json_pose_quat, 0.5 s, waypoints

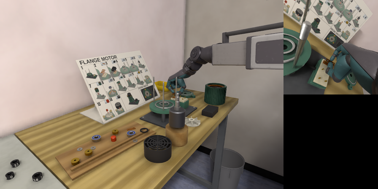R 694 -283 887, 2 0 -100, 99 -14 2, 0, tips 18 37 104, 20 57 104, 7 32 73, -8 29 66, -17 30 58. Base. Camera 296 501 1194, 58 -74 -33, -80 -60 -4
{"arm": {"position": [0.694, -0.283, 0.887], "rotation": [0.005, 0.753, 0.658, 0.008], "gripper": 0.000, "thumb": [0.018, 0.037, 0.104], "index": [0.020, 0.057, 0.104], "middle": [0.007, 0.032, 0.073], "ring": [-0.008, 0.029, 0.066], "little": [-0.017, 0.030, 0.058]}, "base": [0.000, 0.000, 0.000]}

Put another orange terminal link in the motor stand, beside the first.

{"arm": {"position": [0.694, -0.283, 0.877], "thumb": [0.018, 0.041, 0.102], "index": [0.020, 0.054, 0.102], "middle": [0.006, 0.032, 0.074], "ring": [-0.008, 0.029, 0.064], "little": [-0.016, 0.030, 0.060]}}
